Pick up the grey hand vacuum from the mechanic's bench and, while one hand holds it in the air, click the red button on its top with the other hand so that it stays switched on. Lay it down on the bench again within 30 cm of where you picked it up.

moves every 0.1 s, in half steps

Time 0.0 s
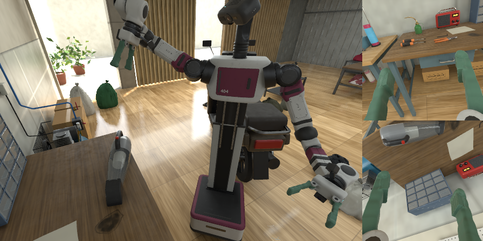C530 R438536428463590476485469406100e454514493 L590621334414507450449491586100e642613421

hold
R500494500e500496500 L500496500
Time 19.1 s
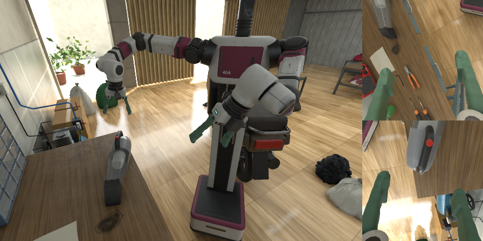C530 R418595446487599502402488485100e445518496 L517578360458589518589536528100e581553386

hold
hold
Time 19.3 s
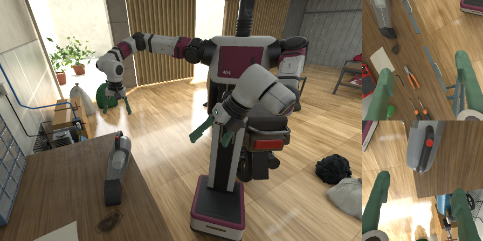C530 R418595446487599502402488485100e445518496 L517578360458589518589536528100e581553386

hold
hold
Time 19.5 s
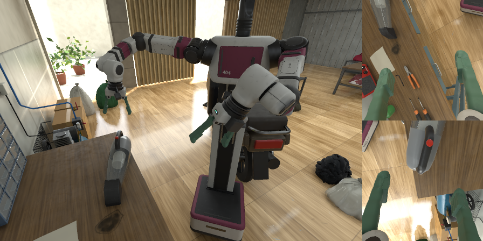C530 R418595446487599502402488485100e445518496 L517578360458589518589536528100e581553386

done
